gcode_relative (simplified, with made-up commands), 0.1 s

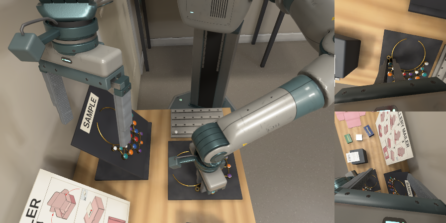R 809 -30 352, 25 0 -97, 0 -100 0, 128. L 714 186 21, 0 0 -100, -74 -67 0, 17. Base. Camera 961 211 697, -55 -28 -79, -40 91 -5

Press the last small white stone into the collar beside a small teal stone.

T2 G91 G1 X-6.6 Y-6.1 Z3.2
